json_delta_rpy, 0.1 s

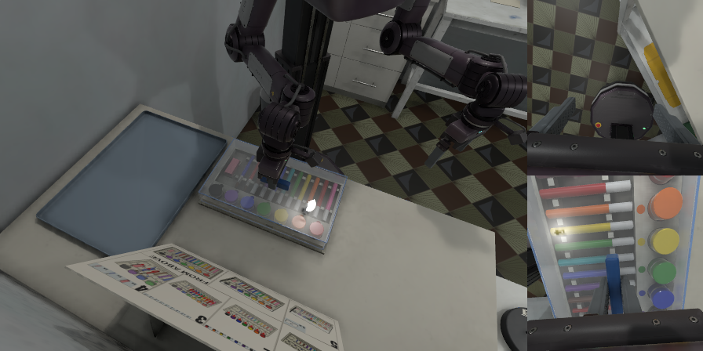R 271 -341 66, 0 0 -100, 61 -79 0, 16. L 433 95 99, 0 0 -100, 0 -100 0, 110. Base. Camera 606 -577 670, -49 30 -82, 49 87 2

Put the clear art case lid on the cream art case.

{"right": {"grip": 0.40}, "left": {"position": {"x": 0.0, "y": 0.4, "z": 0.0}}}
